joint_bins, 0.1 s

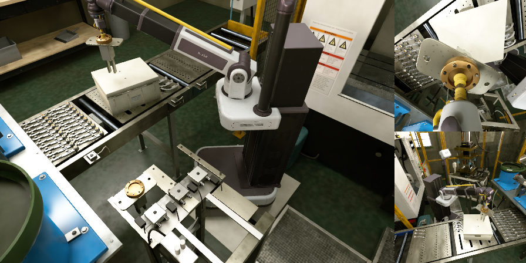R joints 12 114 148 110 0 -114 -133, 710 -144 369, 0 0 -100, -86 -51 0, 0. Torso joints 577. Camera 302 1089 928, -3 -71 -71, -100 4 0

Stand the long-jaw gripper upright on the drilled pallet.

138 128 128 128 129 128 124 0 128
